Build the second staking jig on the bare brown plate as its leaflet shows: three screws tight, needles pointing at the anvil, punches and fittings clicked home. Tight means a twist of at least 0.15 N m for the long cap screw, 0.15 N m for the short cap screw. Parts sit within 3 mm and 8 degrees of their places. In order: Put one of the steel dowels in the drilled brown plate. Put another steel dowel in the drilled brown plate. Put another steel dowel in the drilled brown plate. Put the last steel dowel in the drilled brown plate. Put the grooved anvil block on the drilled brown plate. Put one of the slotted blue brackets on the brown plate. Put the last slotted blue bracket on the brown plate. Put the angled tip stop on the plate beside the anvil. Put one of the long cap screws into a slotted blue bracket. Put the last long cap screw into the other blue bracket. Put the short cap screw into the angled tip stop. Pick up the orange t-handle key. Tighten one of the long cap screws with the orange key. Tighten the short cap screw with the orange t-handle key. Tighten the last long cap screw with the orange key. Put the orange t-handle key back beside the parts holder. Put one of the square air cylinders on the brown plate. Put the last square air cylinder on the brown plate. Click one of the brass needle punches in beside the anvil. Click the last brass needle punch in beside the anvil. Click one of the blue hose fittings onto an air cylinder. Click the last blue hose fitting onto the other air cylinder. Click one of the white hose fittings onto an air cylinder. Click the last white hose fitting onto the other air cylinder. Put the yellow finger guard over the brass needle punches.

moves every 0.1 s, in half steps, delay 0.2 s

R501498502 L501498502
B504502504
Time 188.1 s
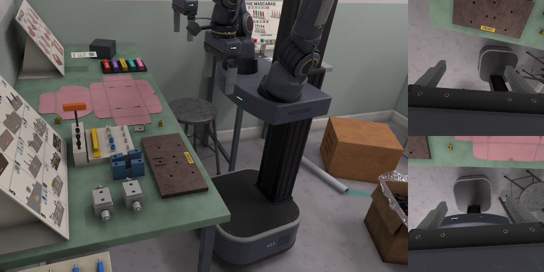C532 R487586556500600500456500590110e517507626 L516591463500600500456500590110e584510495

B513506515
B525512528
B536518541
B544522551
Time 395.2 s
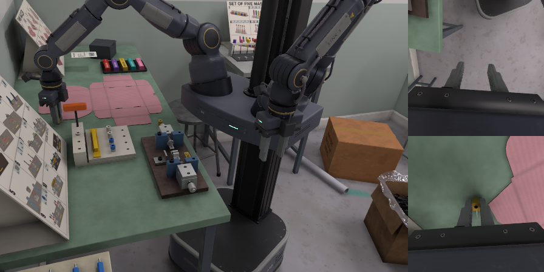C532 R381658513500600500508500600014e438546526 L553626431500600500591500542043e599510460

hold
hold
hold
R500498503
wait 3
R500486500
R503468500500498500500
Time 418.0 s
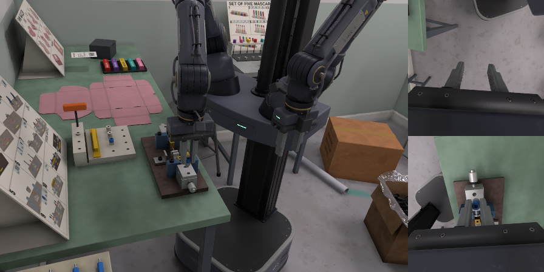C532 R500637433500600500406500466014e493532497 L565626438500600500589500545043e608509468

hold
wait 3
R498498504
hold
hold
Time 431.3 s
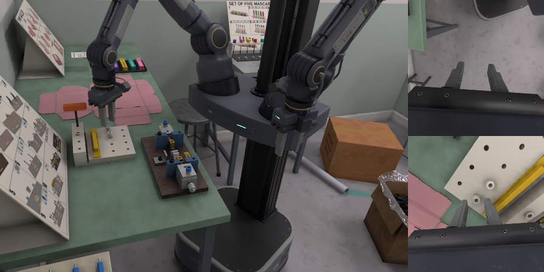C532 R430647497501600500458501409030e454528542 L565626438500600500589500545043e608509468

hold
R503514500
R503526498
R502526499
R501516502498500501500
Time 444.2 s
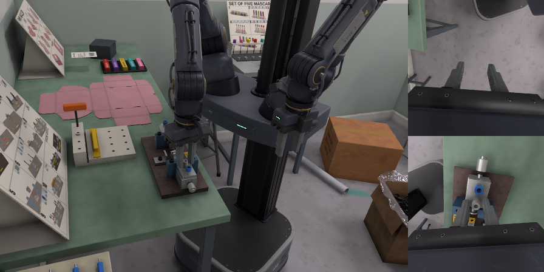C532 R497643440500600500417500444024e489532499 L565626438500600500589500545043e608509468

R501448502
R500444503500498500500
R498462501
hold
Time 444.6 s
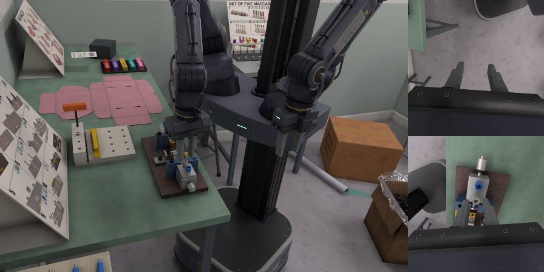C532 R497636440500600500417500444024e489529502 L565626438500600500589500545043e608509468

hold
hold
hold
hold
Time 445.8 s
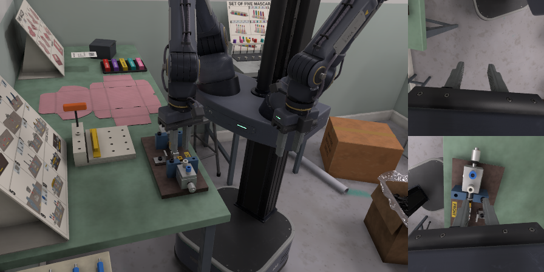C532 R493632442500600500417500444024e485526506 L565626438500600500589500545043e608509468

R392516560500512500500
R388516561500512500500
R388514558498512501500
R389514560498512501500
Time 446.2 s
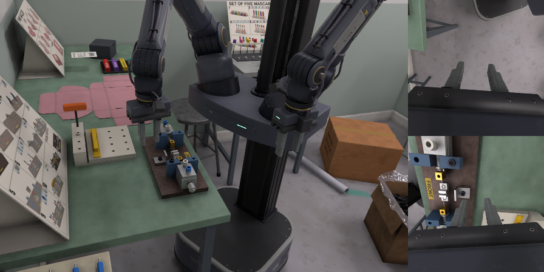C532 R468636456501600500412501452030e474525514 L565626438500600500589500545043e608509468

R391514558500512500500
R391516558501512502500
R394518556501512502500
R419520543500508500500
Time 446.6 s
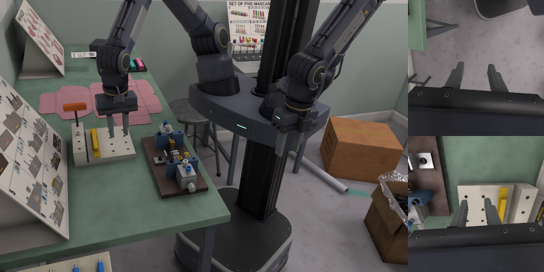C532 R443639468501600500408500460030e463528523 L565626438500600500589500545043e608509468

R447522529500504500500
R472516517
R492508506
hold
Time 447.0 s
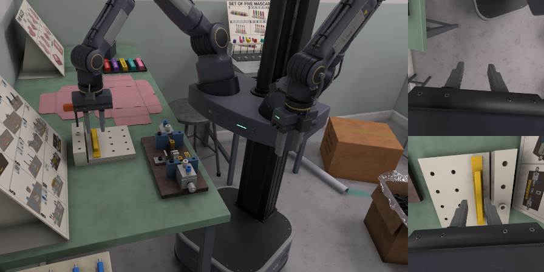C532 R424644478501600500406501466030e455532527 L565626438500600500589500545043e608509468

R503500500
hold
hold
hold
hold
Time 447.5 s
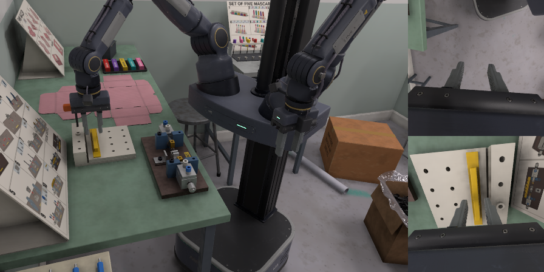C532 R423645479500600500406500466030e455533527 L565626438500600500589500545043e608509468

hold
R503498500
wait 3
R501520502498502501500
R501540502
R501538502
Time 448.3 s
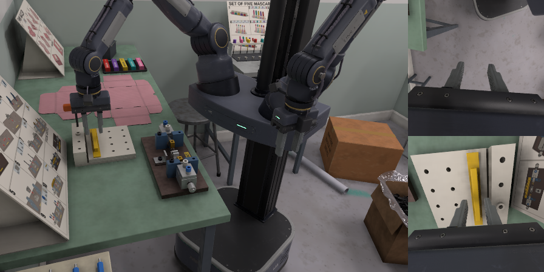C532 R423645478500600500406500466030e455533527 L565626438500600500589500545043e608509468

R500524503
R500512503
R501504502
hold
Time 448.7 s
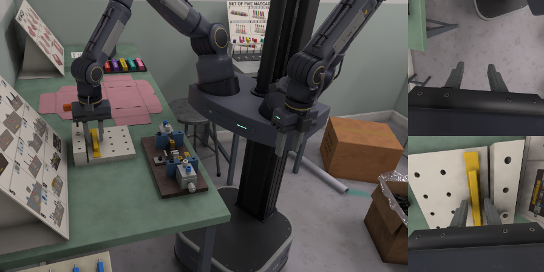C532 R423653479500600500406500467030e453537525 L565626438500600500589500545043e608509468

R501498502500500500470
R501498502
hold
hold
hold
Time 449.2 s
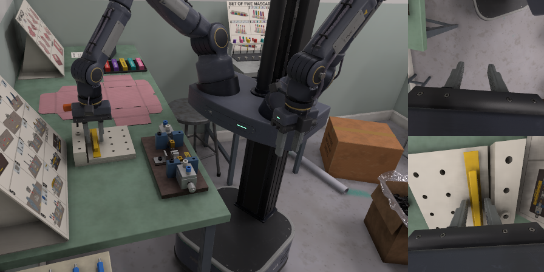C532 R423653479500600500406500467023e452537524 L565626438500600500589500545043e608509468

hold
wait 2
R501480502
R503458500
R514436499
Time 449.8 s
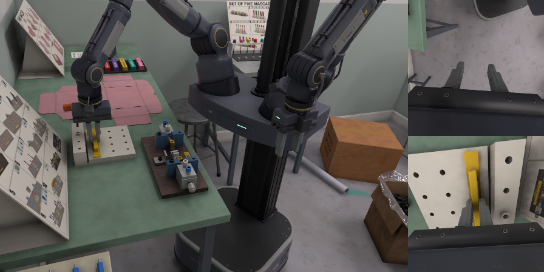C532 R424653479500600500406500467011e452537524 L565626438500600500589500545043e608509468

R533422497
R565426489
R596440486
R614458483
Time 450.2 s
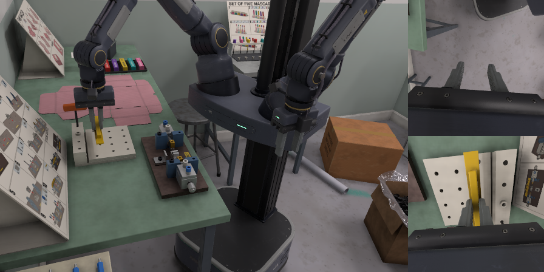C532 R428639478500600499406499467011e458530529 L565626438500600500589500545043e608509468

R617476484
R623488482
R623494482
R623496482
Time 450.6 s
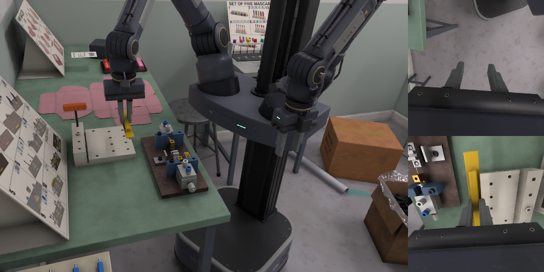C532 R453631473499600500406499467011e469520530 L565626438500600500589500545043e608509468

R624498483
R622504483
R619510483
R587524487
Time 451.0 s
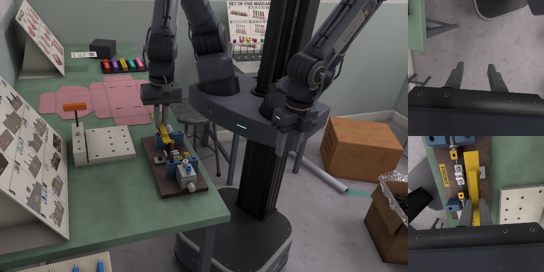C532 R480630469499600500406499467011e480516525 L565626438500600500589500545043e608509468

R552536495
R520526499
R504512502
R498502501500498500500
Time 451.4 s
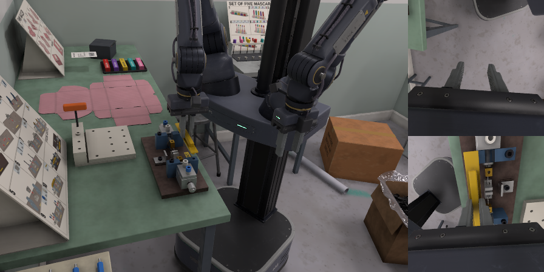C532 R497636466499600500406500467011e488517517 L565626438500600500589500545043e608509467

hold
R501498502500500500500
hold
R500500503
R500504503
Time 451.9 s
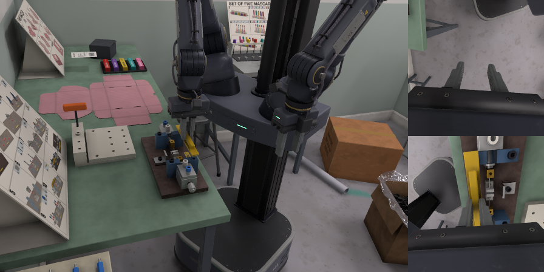C532 R497637466500600500406500466011e488518516 L565626438500600500589500545043e608509468

R500510503
R500514503
R500514503
R500514503
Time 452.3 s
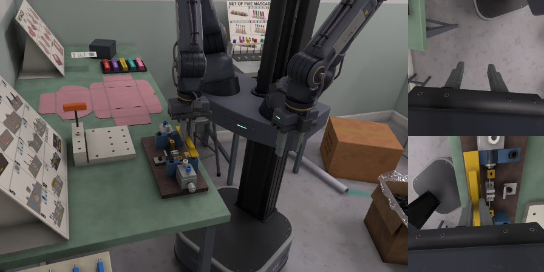C532 R497639466500600500406500466011e488519515 L565626438500600500589500545043e608509468

R500512503
R501506502
hold
R500502503
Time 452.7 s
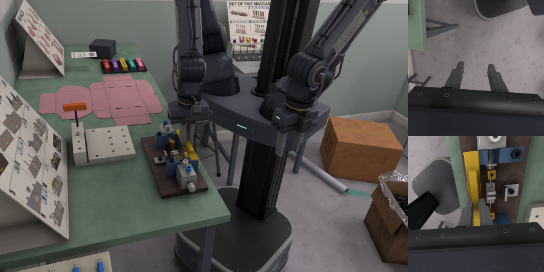C532 R497642466500600500406500466011e488520513 L565626438500600500589500545043e608509468

hold
R500498503
hold
hold
hold
R501500502500500500514
R501500502500500500510
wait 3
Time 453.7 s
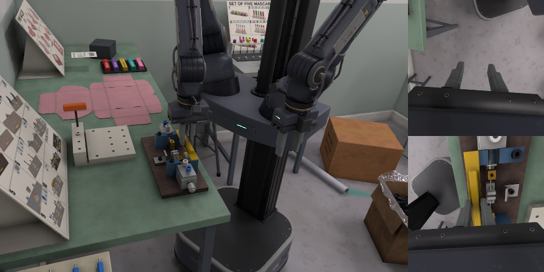C532 R497642466500600500406500466016e488520512 L565626438500600500589500545043e608509468

R500484503
R500466503
R489448511
R472432522500500500540
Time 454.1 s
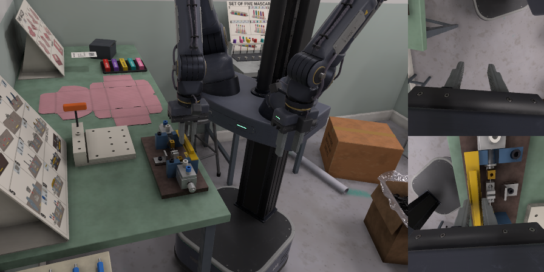C532 R497640466500600500406500466021e488520513 L565626438500600500589500545043e608509468

R450430540500502500540
R433432553500500500540
R422434562500500500540
R422440562500500500540
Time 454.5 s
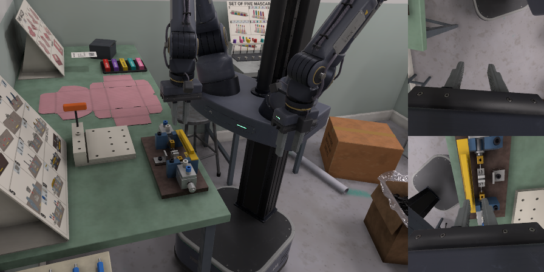C532 R489625472500600500406500467022e485513526 L565626438500600500589500545043e608509467

R434458552
R451476538
R472488522
hold
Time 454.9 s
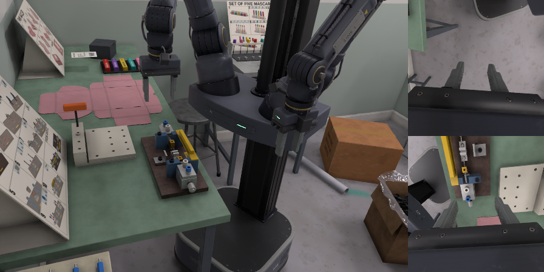C532 R475615483500600499406500466069e482509546 L565626438500600500589500545043e608509467

hold
R501500502
hold
hold
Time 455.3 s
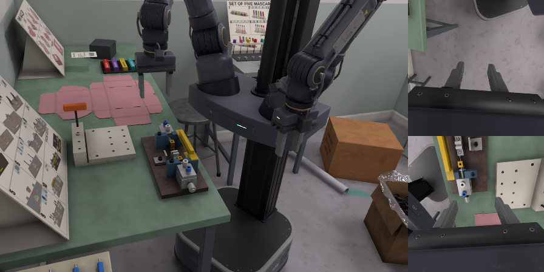C532 R471613486500600500406500466069e481509549 L565626438500600500589500545043e608509467

hold
hold
hold
hold
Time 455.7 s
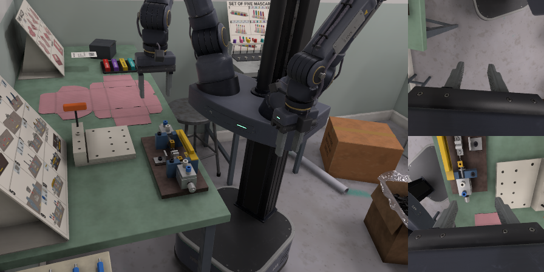C532 R471613486500600500406500467069e481509549 L565626438500600500589500545043e608509467

hold
hold
hold
hold
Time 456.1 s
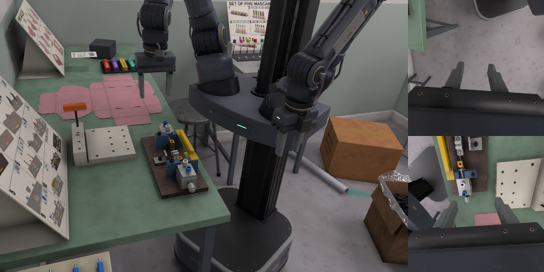C532 R471613486500600500406500467069e481509549 L565626438500600500589500545043e608509467

done
